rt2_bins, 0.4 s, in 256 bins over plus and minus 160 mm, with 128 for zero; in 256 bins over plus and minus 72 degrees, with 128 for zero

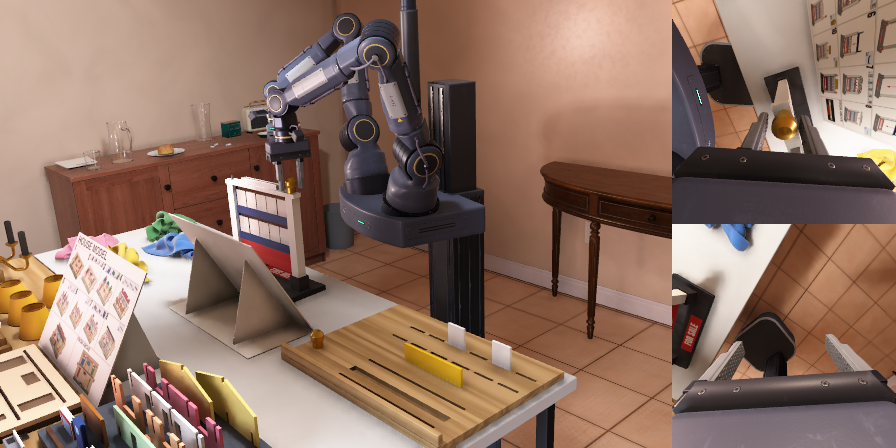R 269 -412 297, 0 0 -100, -52 -85 0, 110. L 381 79 316, 0 1 -100, 100 -3 0, 42. Base. Camera 865 1778 737, -32 -90 -29, -93 35 -7

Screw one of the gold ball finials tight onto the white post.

0 128 128 128 128 128 128 0 128 128 128 128 128 164 186 128 128 128
